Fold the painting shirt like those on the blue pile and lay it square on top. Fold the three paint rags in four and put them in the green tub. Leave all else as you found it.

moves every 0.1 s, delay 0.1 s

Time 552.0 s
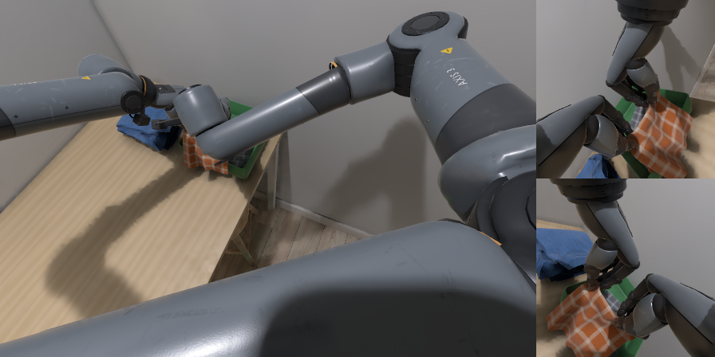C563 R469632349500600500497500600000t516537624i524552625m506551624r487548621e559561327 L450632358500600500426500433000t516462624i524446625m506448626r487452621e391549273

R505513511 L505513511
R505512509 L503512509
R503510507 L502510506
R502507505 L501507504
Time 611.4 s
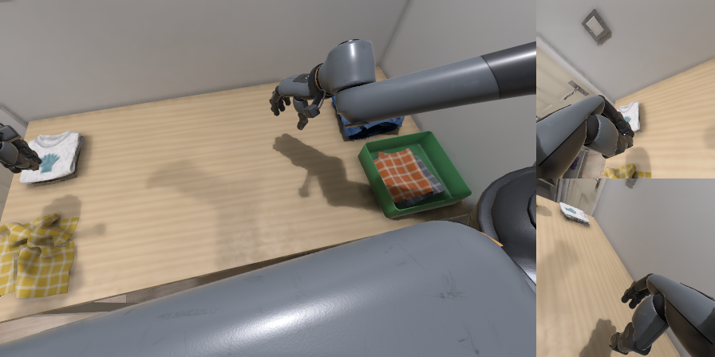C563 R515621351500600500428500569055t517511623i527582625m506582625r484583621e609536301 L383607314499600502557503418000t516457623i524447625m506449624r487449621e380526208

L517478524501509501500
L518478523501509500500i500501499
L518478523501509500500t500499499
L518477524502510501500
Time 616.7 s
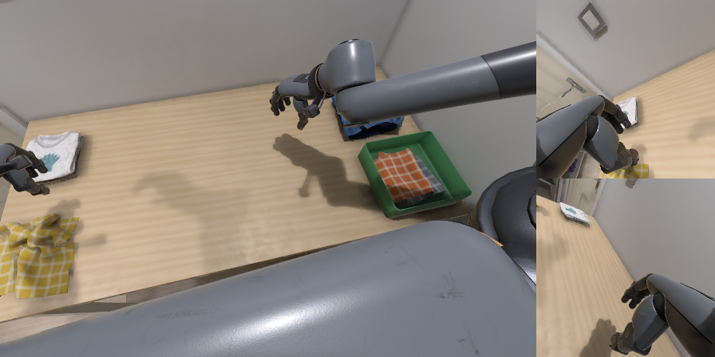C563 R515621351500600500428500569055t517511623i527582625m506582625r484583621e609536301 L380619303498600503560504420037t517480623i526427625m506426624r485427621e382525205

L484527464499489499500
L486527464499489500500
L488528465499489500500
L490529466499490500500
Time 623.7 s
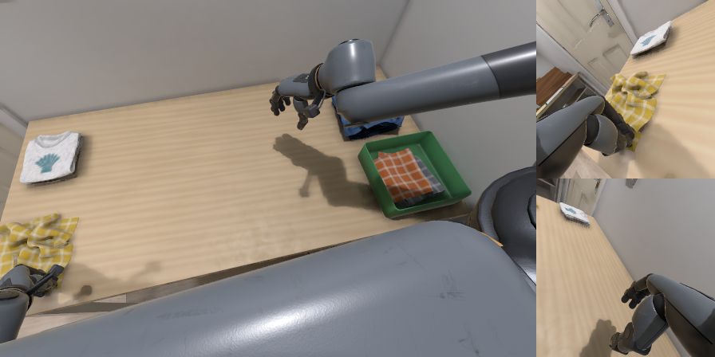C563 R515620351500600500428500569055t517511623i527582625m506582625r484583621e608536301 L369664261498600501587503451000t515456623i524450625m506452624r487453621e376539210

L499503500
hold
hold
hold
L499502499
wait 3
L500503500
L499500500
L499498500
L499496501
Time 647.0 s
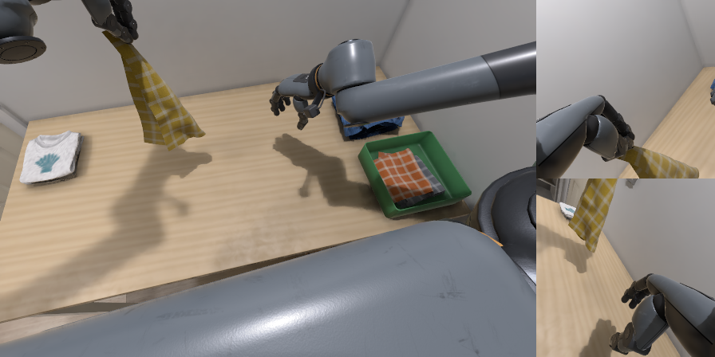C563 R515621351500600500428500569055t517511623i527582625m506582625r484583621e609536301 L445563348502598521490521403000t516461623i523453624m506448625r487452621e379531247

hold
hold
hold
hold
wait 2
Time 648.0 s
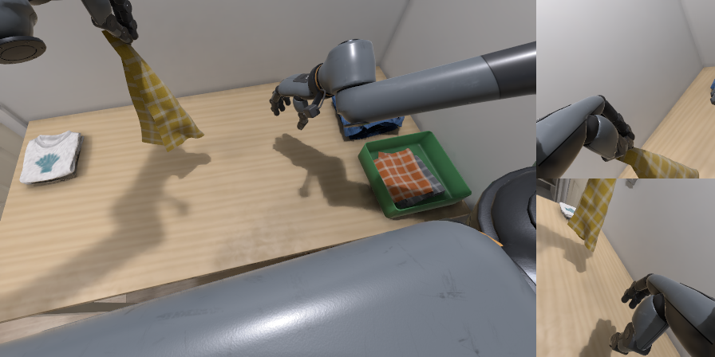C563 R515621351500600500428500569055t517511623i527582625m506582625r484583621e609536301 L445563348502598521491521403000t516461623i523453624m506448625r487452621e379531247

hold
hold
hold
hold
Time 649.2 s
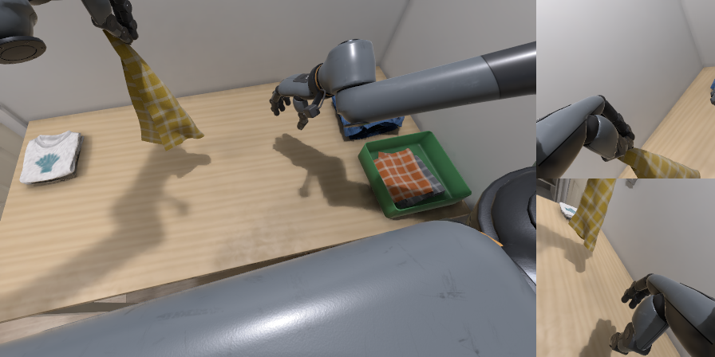C563 R515621351500600500428500569055t517511623i527582625m506582625r484583621e609536301 L445563348502598521491521403000t516461623i523453624m506448625r487452621e379531247

hold
hold
hold
hold
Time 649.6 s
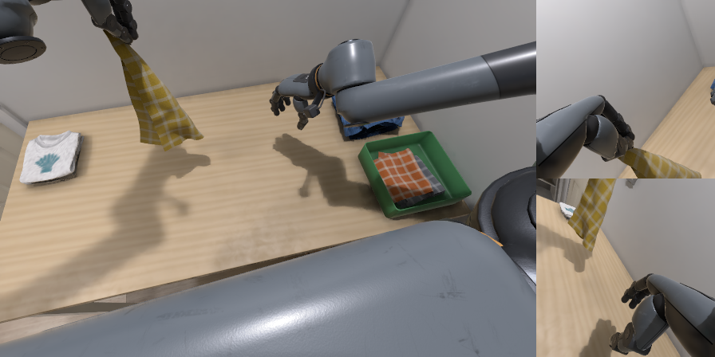C563 R515621351500600500428500569055t517511623i527582625m506582625r484583621e609536301 L445563348502598521491521403000t516461623i523453624m506448625r487452621e379531247

hold
hold
hold
hold
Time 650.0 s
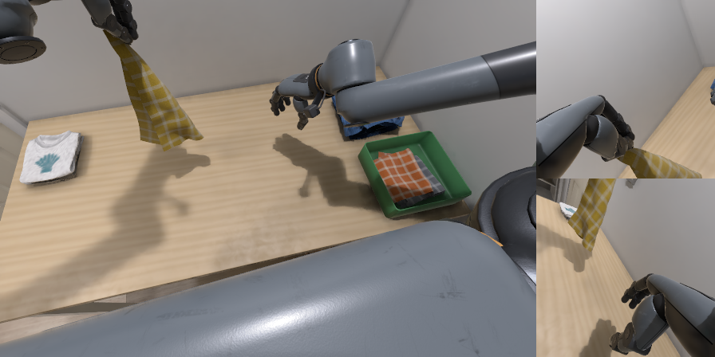C563 R515621351500600500428500569055t517511623i527582625m506582625r484583621e609536301 L445563348502598521491521403000t516461623i523453624m506448625r487452621e379531247

hold
hold
hold
hold
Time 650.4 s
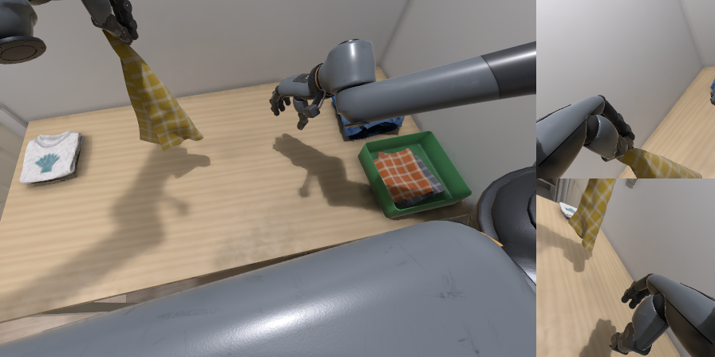C563 R515621351500600500428500569055t517511623i527582625m506582625r484583621e609536301 L445563348502598521491521403000t516461623i523453624m506448625r487452621e379531247

hold
hold
hold
hold
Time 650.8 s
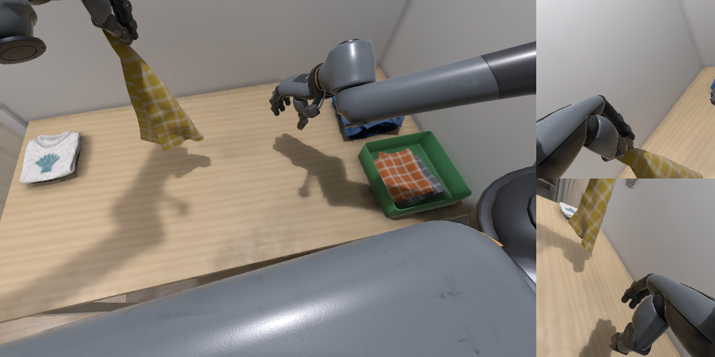C563 R515621351500600500428500569055t517511623i527582625m506582625r484583621e609536301 L445563348502598521491521403000t516461623i523453624m506448625r487452621e379531247

hold
hold
hold
hold
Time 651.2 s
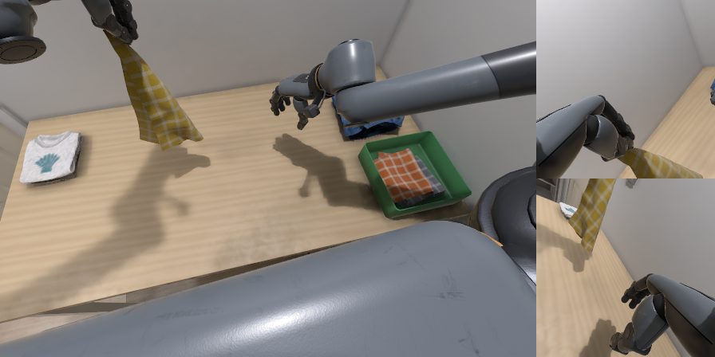C563 R515621351500600500428500569055t517511623i527582625m506582625r484583621e609536301 L445563348502598521491521403000t516461623i523453624m506448625r487452621e379531247

hold
hold
hold
hold
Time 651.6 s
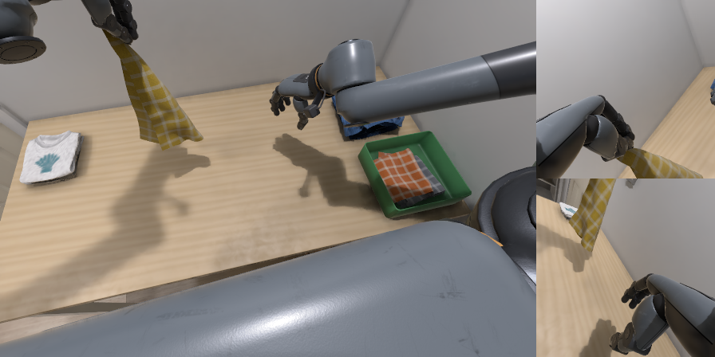C563 R515621351500600500428500569055t517511623i527582625m506582625r484583621e609536301 L445563348502598521491521403000t516461623i523453624m506448625r487452621e379531247

hold
hold
hold
hold
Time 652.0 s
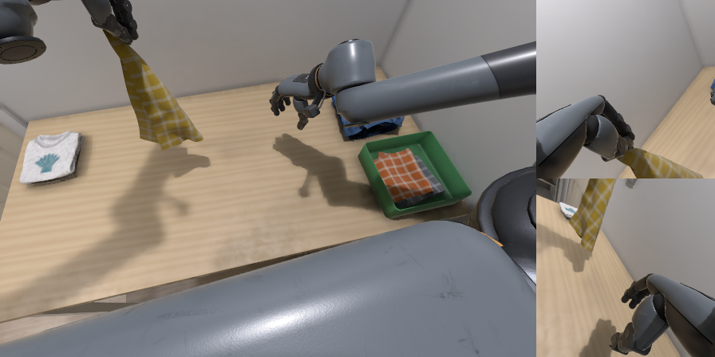C563 R515621351500600500428500569055t517511623i527582625m506582625r484583621e609536301 L445563348502598521491521403000t516461623i523453624m506448625r487452621e379531247

hold
hold
hold
hold
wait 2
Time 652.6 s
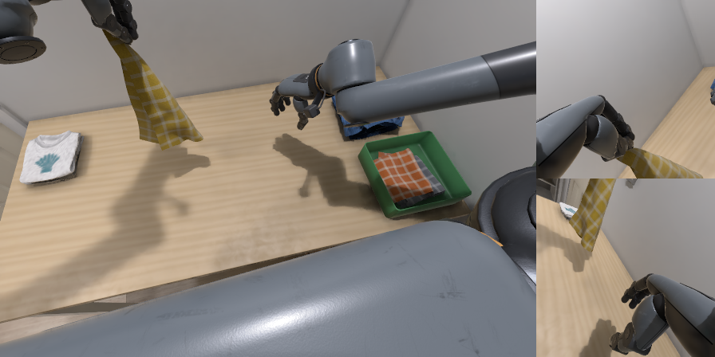C563 R515621351500600500428500569055t517511623i527582625m506582625r484583621e609536301 L445563348502598521491521403000t516461623i523453624m506448625r487452621e379531247

hold
hold
hold
hold
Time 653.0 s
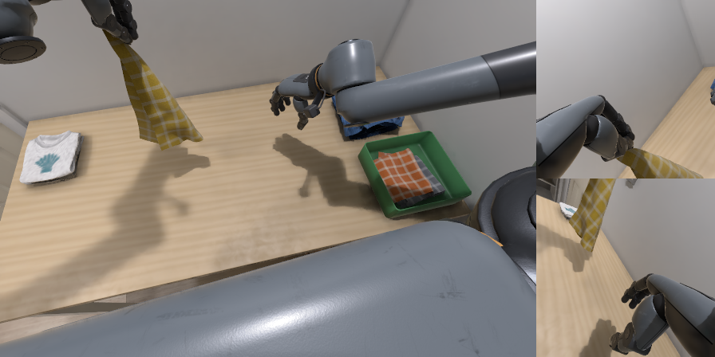C563 R515621351500600500428500569055t517511623i527582625m506582625r484583621e609536301 L445563348502598521491521403000t516461623i523453624m506448625r487452621e379531247

hold
hold
hold
hold
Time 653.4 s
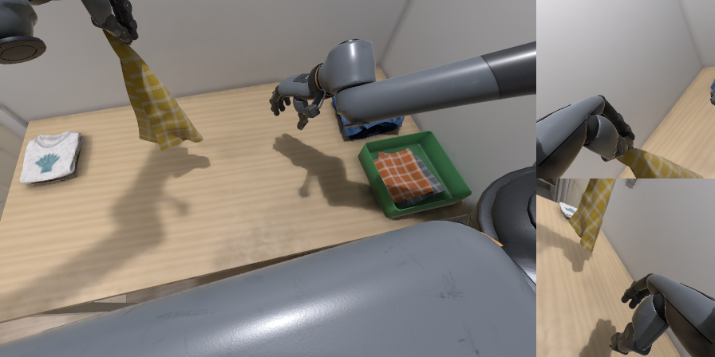C563 R515621351500600500428500569055t517511623i527582625m506582625r484583621e609536301 L445563348502598521491521403000t516461623i523453624m506448625r487452621e379531247

hold
hold
R500500499500501501500t500504500i500497500m500497500r500497500 L500500500500498500500
R499500498499503502500t500506500i500495500m500495500r500495500 L500500500500497500500
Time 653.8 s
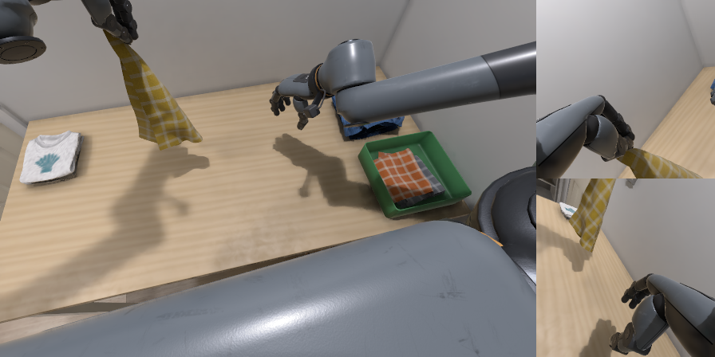C563 R515620351500600500428500570055t517511623i527582625m506582625r484583621e609536301 L445563348502598521491521403000t516461623i523453624m506448625r487452621e379531247

R499499498498504503500m500495500 L501499500499495500500
R498499497498505504500t500505500i500495500m500494500r500495500 L501499500499493500500
R498500497498507505500t500504500i500495500m500495500r500495500 L501500500499492500500
R497500496498508506500 L501500500498490500500
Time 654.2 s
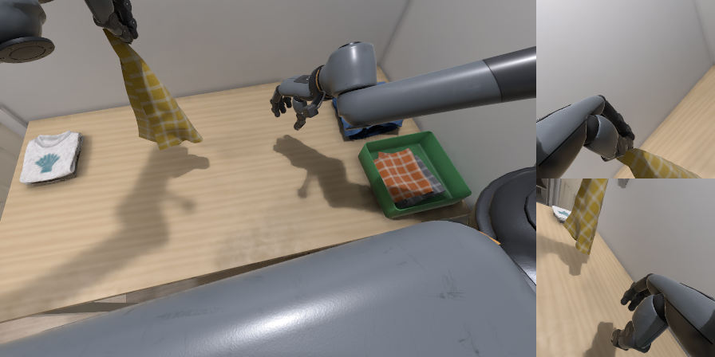C563 R514620350495600498433498574042t517517624i526576625m506576625r485577621e609536301 L445563348501598520499520402000t516461623i523453624m506448625r487452621e379531249

R497499495497508506500t500502500r500497500 L501500500498489500500
R496499495497509507500t501510499i500494499m500496499 L501500500499488500500
R496499495496510507500t500501500i500498500m500499500 L500499500499487500500e505496511
R496500494496510507500i500501500 L501500500498487499500
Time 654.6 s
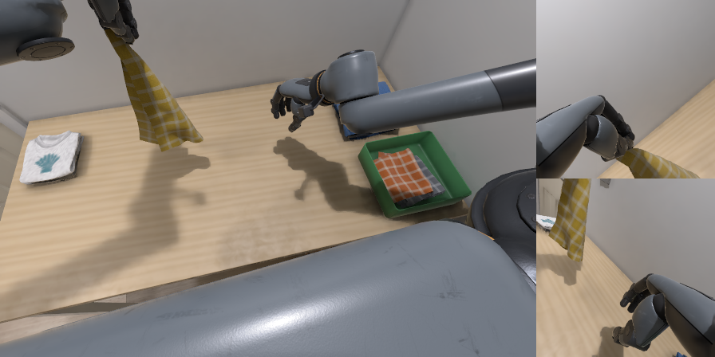C563 R512620348484598494446496584030t517524623i526570624m506571624r485573621e611539299 L445563348498599517519517403000t515461623i523453624m506448626r487452621e382530255

R495500495497510508500i500503500m500502500 L501499500498487499500
R495500495497511508500m500501500 L501500500498487500500
R495500494496511508500 L501500500498486500500
R495500494496510508500 L501500500498486500500
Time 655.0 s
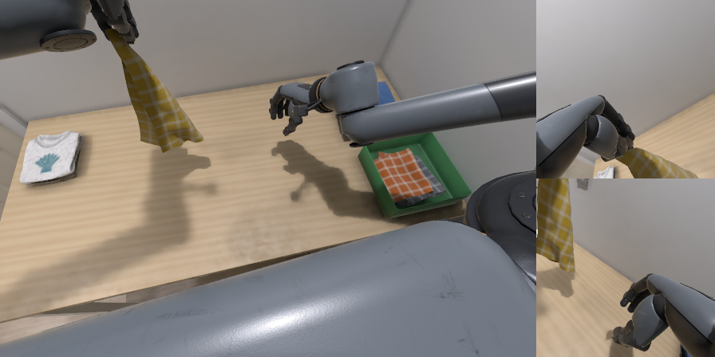C563 R509619345471596493461495592036t517520624i526573624m506573625r485573621e612541298 L445563348496599514538514409000t515461623i523453624m506448626r487452621e385529261

R495500495496510508500 L501499500498487500500
R495500495496510508500 L501499501498487500500
R494500494497511507500 L501500501498486499500
R494501495497511507500 L501500500498486499500
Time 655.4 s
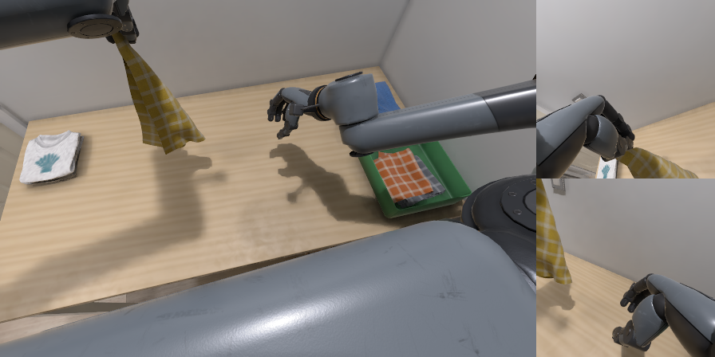C563 R506619343460591493476497597036t517520624i526573624m506573625r485573621e613545297 L445563348495599510556511418000t515461623i523453624m506448626r487452621e389529267

R494501495497510508500 L501500500498487500500e511495513
R494501495497510508500 L501500500498487500500
R494501494499510508500 L501499500499487499500
R494501493501510509500 L501500500499487499500e510492509
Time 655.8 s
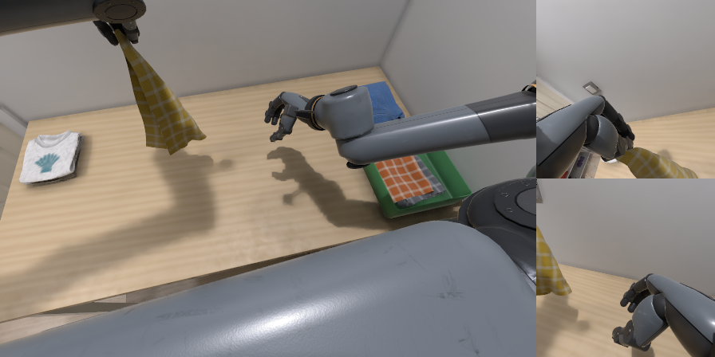C563 R503619341448585497492499600036t517520624i526573624m506573625r485573621e613549297 L446563348494600506571508430000t515461623i523453624m506448626r487452621e393527273

R494501493502510509500e499514500 L500500500499487499500e511485507
R493501494502511508500 L501500500499486499500e512483506
R493502494502511508500 L501500500500486499500e512484505
R492502494502510509500 L500499501500487499500e512484504
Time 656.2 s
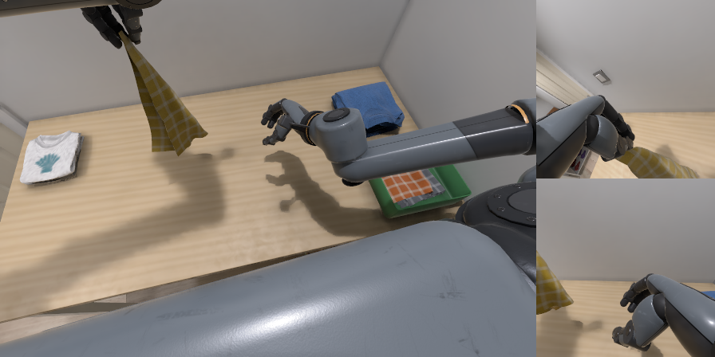C563 R501619339438578508508496600036t517520624i526573624m506573625r485573621e613556297 L446563348495600504584507446000t515461623i523453624m506448626r487452621e398521275

R492501494503510509500 L500499501499487499500e512484504
R492501493502510509500 L500500500499487499500e513484504
R492502493502510509500e494529498 L501500500499487499500e513485504
R491502494502510508500e493535494 L501499500500487499500e513486503
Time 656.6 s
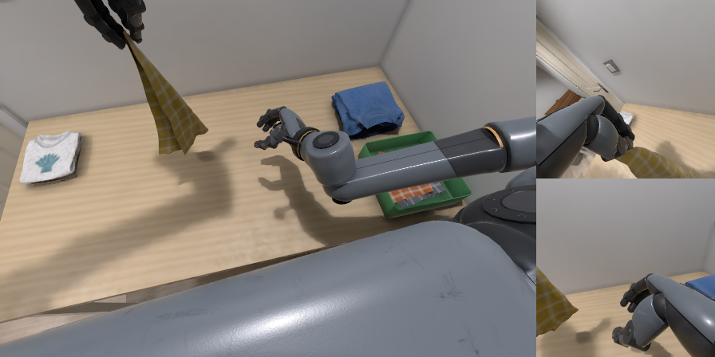C563 R497619337431570519522495597036t517520624i526573624m506573625r485573621e611564297 L446563348496600503592505461000t515461623i523453624m506448626r487452621e402516276

R491502494502510508500e491539491 L501499500500487499500e513486503
R490502494503510509500e490540488 L500500500499487499500e514486502
R491502494503510509500e488539485 L500500500499487499500e514486502
R491501494502510508500e487538483 L500499500500488499500e514486501
